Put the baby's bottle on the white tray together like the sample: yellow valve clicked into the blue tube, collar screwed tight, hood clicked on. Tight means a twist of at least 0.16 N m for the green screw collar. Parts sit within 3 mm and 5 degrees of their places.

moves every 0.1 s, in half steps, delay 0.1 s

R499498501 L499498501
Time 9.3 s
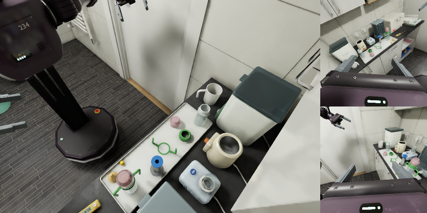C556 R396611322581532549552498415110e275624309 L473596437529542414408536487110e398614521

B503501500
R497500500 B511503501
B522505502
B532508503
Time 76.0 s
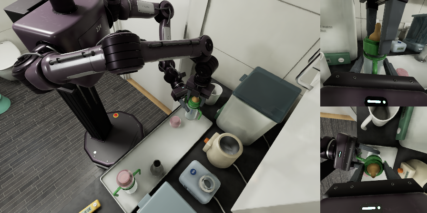C556 R544660366500600499579500439057e476570336 L545672364549517415413500450057e506616484

R496504498499606499500
R494504497500608497500
R496504496500608497500e504514499
R496504496500606500500e503506509
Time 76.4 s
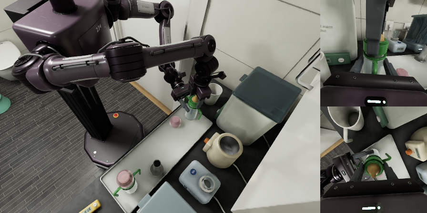C556 R544661366500600500511500401057e477574334 L545672364549517415413500450057e506616484

R494502497499606501500e504510510
R494502497497608500500e503506509
R494502497499608499500e503502509
R494502497499608499500e503504509
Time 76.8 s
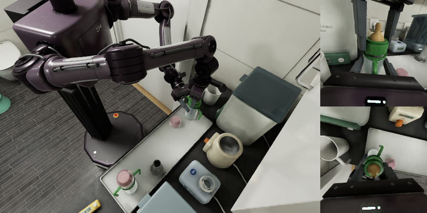C556 R544661366500600500436500423057e477574334 L545672364549517415413499450057e506616484

R494502497499608501500e503506511
R494504497499606501500e503506511
R494504497500608500500e503504509
R493502498500608500500e503504509
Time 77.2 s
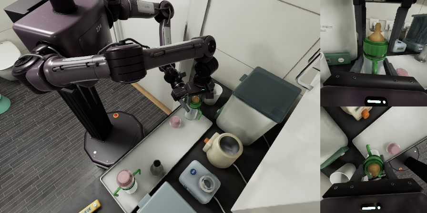C556 R544661366500600500400500495057e477574334 L545672364549517415413500450057e506616484

R494502497500606500500e504506510
R494504497500606500500e504510507
R494504497500606500500e504508507
R494504497500606500500e504508507
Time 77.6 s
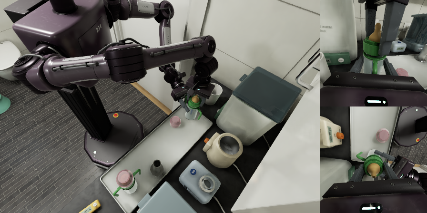C556 R544661366500600500428500569057e477574334 L545672364549517415413500450057e506616484

R494504497500608500500e504506510
R494504497500608500500e504510507
R493504498499606501500
R494502497499598501500
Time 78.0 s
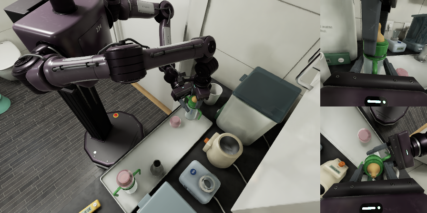C556 R544661366500600500501500600057e478576334 L545672364549517415413500450057e506616484

R494502497500562500500
hold
hold
hold
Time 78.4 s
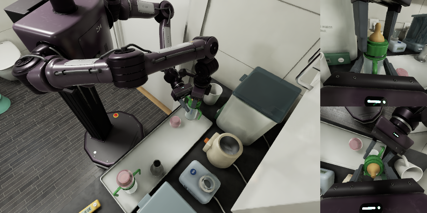C556 R544661366500600500538500593057e478578333 L545672364549517415413500450057e506616484

R496498498500500500500
hold
hold
hold
R496498498500500500515
R496498498500500500509
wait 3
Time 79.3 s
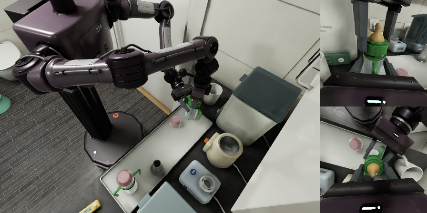C556 R544661366500600500538500593058e478578333 L545672364549517415413500450057e506616484

hold
R496500498500484500500e501494513
R496502498499444501500e497480520
R494502500497410500500
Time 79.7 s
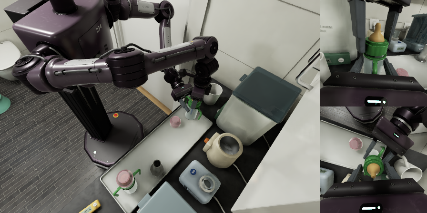C556 R544661366500600500527500596066e478575334 L545672364549517415413500450057e506616484

R493500498500400500500
R494498497501400501500
R497498497500400500500
R496500498500398500500
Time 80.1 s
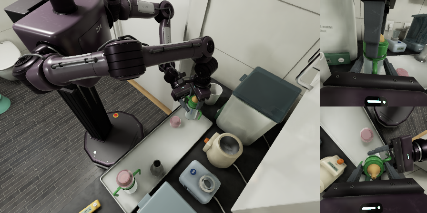C556 R544661366500600499445500583066e476571336 L545672364549517415413500450057e506616484

R496498498500398500500e500496508
R496498498500398500500
R496500498500400500500e503506506
R496498498500400500500e504510504
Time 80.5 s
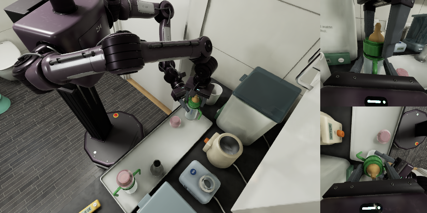C556 R544661366500600499404500529066e476569337 L545672364549517415413500450057e506616484

R497500497500398500500e503506506
R497498497500398500500e503504506
R496498498500398500500e503506503
R497498500500398500500e503506506
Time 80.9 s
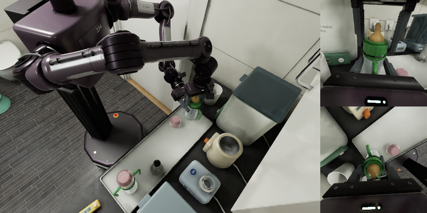C556 R544661366500600499412500453066e476569336 L545672364549517415413500450057e506616484

R497500500500398500500e504508507
R499498499500400500500e503504509
R496498498501400501500e504504510
R496498498500398500500e503504506
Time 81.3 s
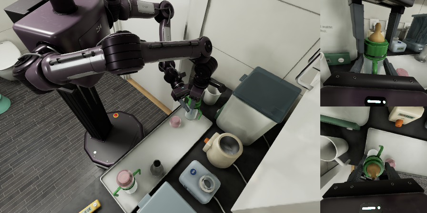C556 R544661366500600499471499404066e476569337 L545672364549517415413500450057e506616484

R496500498500398500500e503506506
R496498498500398500500e503506506
R496498498500398500500e503504506
R496498498500400500500e504504507
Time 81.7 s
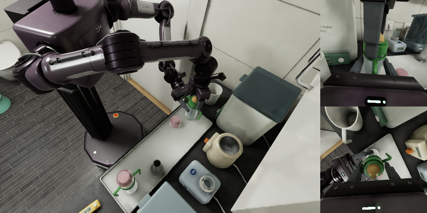C556 R544661366500600499547499412066e476569337 L545672364549517415413500450057e506616484

R496498498500400500500e504506507
R496500498501398501500e504508507
R496500498501398501500e504506507
R496498498500398500500e504506507
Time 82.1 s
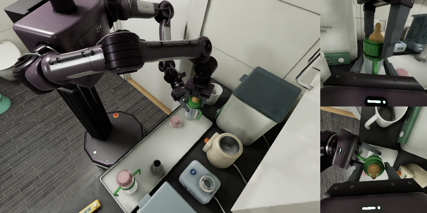C556 R544662366500600500596500471066e476569337 L545672364549517415413500450057e506616484

R496498498500398500500
R496498498500416500500
R497498500500456500500
R497498500500488500500
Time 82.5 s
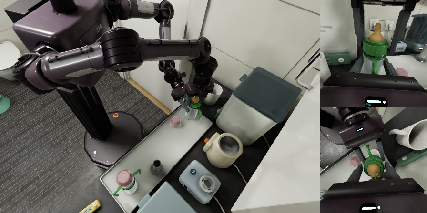C556 R544661366500600499593500537066e475566338 L545672364549517415413500450057e506616484

R497498497
R497498497500500500492
hold
hold
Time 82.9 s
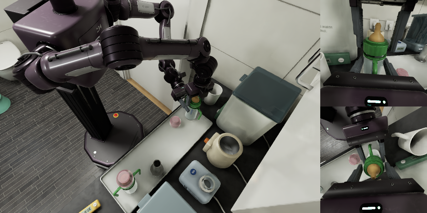C556 R544661366500600499592501539066e475566338 L545672364549517415413500450057e506616484

hold
R496500498500500500492
hold
hold
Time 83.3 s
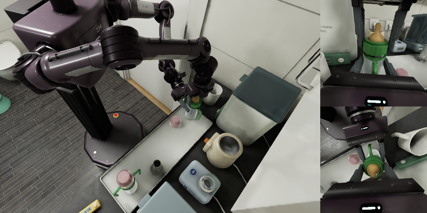C556 R544661366500600499592501539058e475566338 L545672364549517415413500450057e506616484

R496500498500502500492
hold
hold
R496500498500544500500
R496500498501590499500
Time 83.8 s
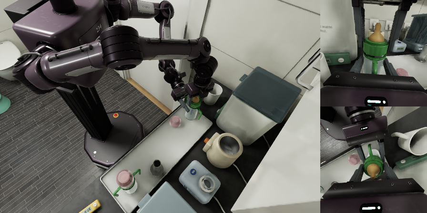C556 R544661366500600499594501534057e475567338 L545672364549517415413500450057e506616484

R496500498500606497500
R496500498499606499500
R496500498500606500500
R497500497500606500500 L499500499501500501500
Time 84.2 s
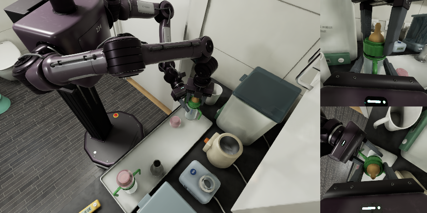C556 R544662366500600499584500446057e477573335 L545672364549516415413500450057e506616484

R497500497499606499500e504520499
R496500498499606499500e500506500
R494500497499606499500e501502504
R494500497499606499500e503504506
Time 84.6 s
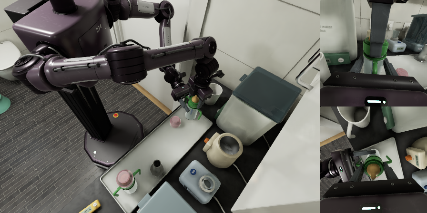C556 R544662366500600500529501404057e477575334 L545672364549517414413500450057e506616484

R494500497497608500500e501500510
R494500497497608500500e502500514
R494500497497606500500e503504511
R494500497497606500500e504506513
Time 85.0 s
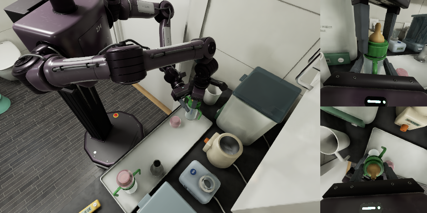C556 R544662366500600501449501414057e477575333 L545672364549517414413499450057e506616484

R494500497499606501500e504506513
R494500497499606501500e504506513
R493500498499606501500e504506513
R493500498499606501500e502504514
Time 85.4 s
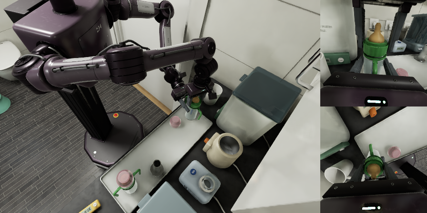C556 R544662366501600500402501479057e477575333 L545673364549517414413499450057e506616484

R493500498499606501500e502506514
R493500498500606503500e504508513
R493500498501608501500e505508511
R493500498500608500500e503506509
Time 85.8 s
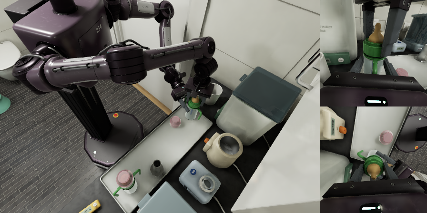C556 R544662366501600499424501565057e477575334 L545672364549517415413500450057e506616484

R493500498500606500500e501502510
R494500500500600500500e501502510
R494500500500570500500
R494500500500538500500e503502509
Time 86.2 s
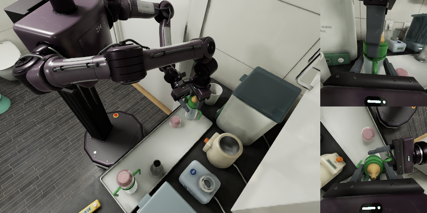C556 R544662366500600499480501598057e477575334 L545672364548517414413500451057e506616484

R496500498501524501500
R497498500500520500500
R499498499499514499500
hold
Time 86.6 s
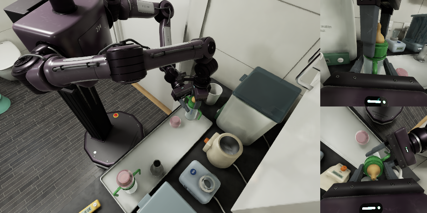C556 R544662366500600499497501600057e478575335 L545672364548517414413499451057e506616484

hold
R496498498500506500500
R496498498500510500500
hold
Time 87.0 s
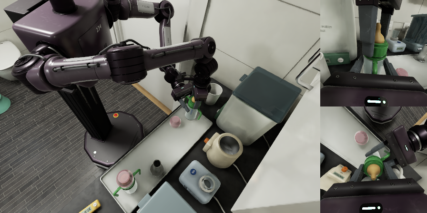C556 R544662366500600499500501600057e478575334 L545672364548517414413499451057e506616484

hold
R497498500501508499500
R497498500501514499500
R496498498500512500500
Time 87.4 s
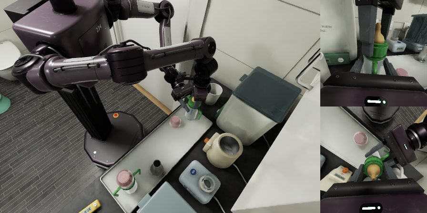C556 R544662366500600500505500600057e478576334 L545672364548517414413499451057e506616484

hold
hold
R496500498500504500515
R496500498500504500513
hold
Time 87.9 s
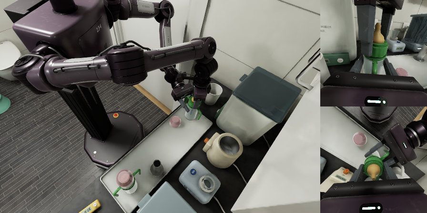C556 R544662366500600499507501600057e478576334 L545672364548517414412499452057e506616484

hold
L497498500
hold
R496498498500476500500
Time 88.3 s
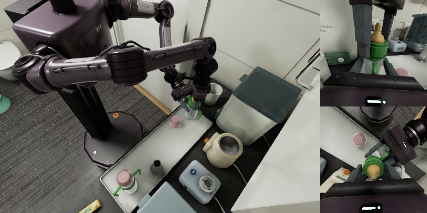C556 R544662366500600499509501600070e478576334 L545673364549517415413499450057e506616484

R496498498500434500500
R497498500500406500500
R497498500500398500500e494476517
R496498498500398500500
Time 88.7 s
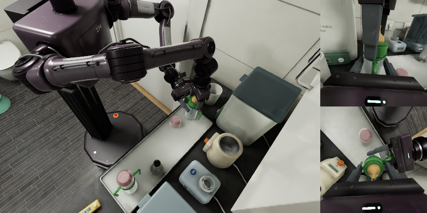C556 R544662366500600499448501585070e477572336 L545673364549517415413499450057e506616484

R496498496500398500500e496486510
R496498498500398500500e500500506
R497498500500398500500e504508504
R497498497501398501500e503506506
